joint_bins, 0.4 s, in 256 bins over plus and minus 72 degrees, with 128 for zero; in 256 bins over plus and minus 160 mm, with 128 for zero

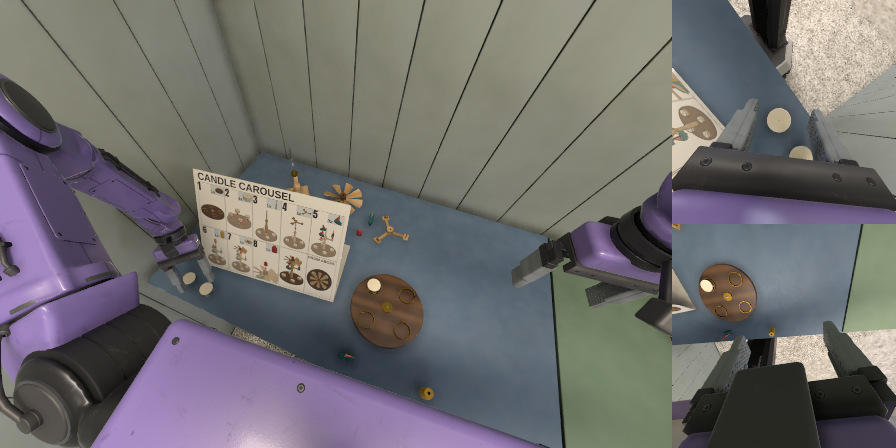R joints 151 74 56 134 -21 -121 98, 338 -257 354, 0 0 -100, 0 -100 0, 94. L joints 136 41 -30 106 6 -61 18, 241 452 73, -44 -37 -82, -64 77 0, 63. Torso joints 826. Base. Head 17 56. Camera 119 21 710, 53 16 -83, 29 -96 0

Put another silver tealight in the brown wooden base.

128 128 128 128 128 128 128 255 117 132 135 123 126 133 127 170 128 128 128 128 128 128
